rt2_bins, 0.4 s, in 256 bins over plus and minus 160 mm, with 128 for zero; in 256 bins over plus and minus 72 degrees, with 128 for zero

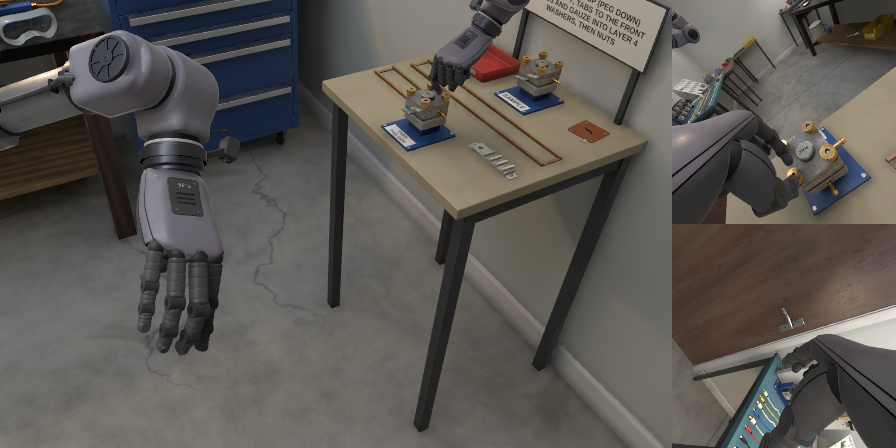R 339 -368 292, -13 -48 -87, 90 -42 10, 96, tips 15 -12 123, 26 105 124, 5 106 125, -16 106 122, -40 102 103. L 295 512 115, 0 0 -100, 52 86 0, 5, tips 19 -34 121, 22 -63 124, 5 -45 63, -12 -43 56, -28 -40 51. Base. Camera 700 -662 797, -37 65 -66, 86 52 3

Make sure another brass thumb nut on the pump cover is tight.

0 128 128 128 128 128 128 0 128 128 128 128 128 128 128 128 128 128 128 128 128 128 128 124 123 145 128 128 169 218 125 134 130 128 126 129 128 129 134 128 131 134 128 130 133 128 128 128
